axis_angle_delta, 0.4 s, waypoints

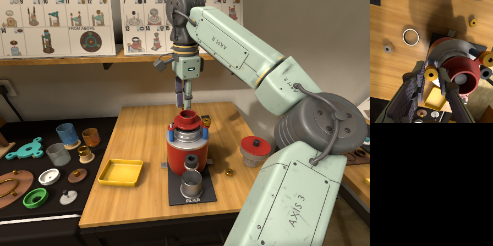R 727 -12 208, 0 0 -100, -94 -33 0, 23. Base. Head -1 35. Camera 244 -1 475, 82 -1 -57, -2 -100 0

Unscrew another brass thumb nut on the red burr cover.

position: 0.1 0.0 0.0; rotation: 0.00 0.00 1.00 56.8; gripper: 1.4
base: 0.0 0.0 0.0
head: -0.1 0.0
